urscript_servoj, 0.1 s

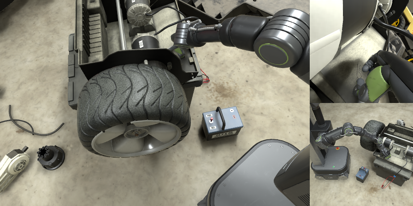R joints 117 -14 -2 64 -33 -34 64, 638 -117 370, -10 -7 -99, 88 -47 -6, 11, tips 18 32 97, 21 68 97, 6 50 70, -12 46 64, -25 44 58. Torso joints 268. Camera 172 295 1119, 42 -23 -88, -63 -77 -10
servoj([2.0395, -0.2438, -0.0354, 1.1157, -0.5753, -0.5930, 1.1086])
rq_move(223)
set_thumb([0.018, 0.032, 0.097])
set_index([0.021, 0.068, 0.097])
set_middle([0.006, 0.050, 0.070])
set_ring([-0.012, 0.046, 0.064])
set_little([-0.025, 0.044, 0.058])
set_torso([0.268])

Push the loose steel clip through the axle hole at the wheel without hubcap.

servoj([2.0353, -0.2437, -0.0370, 1.1171, -0.5777, -0.5849, 1.1086])
rq_move(222)
set_thumb([0.018, 0.032, 0.098])
set_ring([-0.012, 0.046, 0.063])
set_little([-0.026, 0.044, 0.058])
